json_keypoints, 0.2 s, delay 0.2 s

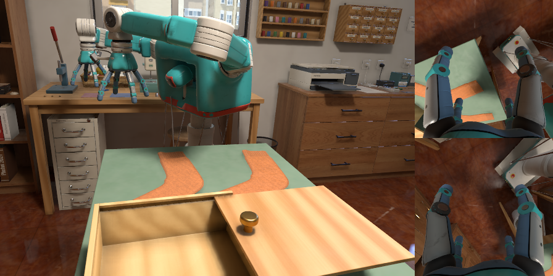R 412 -235 145, 0 0 -100, 0 100 0, 126, tips 0 -73 123, 72 0 123, 0 72 123, -72 0 123. L 441 196 171, 0 0 -100, 0 -100 0, 126, tips 0 73 123, 73 0 123, 0 -73 123, -73 0 123. Base. Camera 788 1069 362, -58 -75 -33, -80 60 5
{"right": {"points": [411.6, -235.2, 265.2, 411.6, -308.3, 145.3, 411.4, -162.2, 145.2], "thumb": [0.0, -72.6, 123.2], "index": [72.4, 0.0, 123.3], "middle": [0.0, 72.4, 123.3], "ring": [-72.4, 0.0, 123.3]}, "left": {"points": [440.9, 196.6, 290.6, 440.6, 123.4, 170.7, 440.5, 269.5, 170.5], "thumb": [0.0, 72.7, 123.1], "index": [72.8, 0.0, 123.1], "middle": [0.0, -72.8, 123.1], "ring": [-72.8, 0.0, 123.1]}, "base": [0.0, 0.0, 0.000]}

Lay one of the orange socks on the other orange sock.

{"right": {"points": [411.4, -233.6, 265.2, 411.4, -306.7, 145.2, 411.3, -160.6, 145.1]}, "left": {"points": [440.2, 197.0, 290.3, 439.9, 123.9, 170.4, 439.9, 270.0, 170.3]}, "base": [12.4, -3.7, 0.078]}
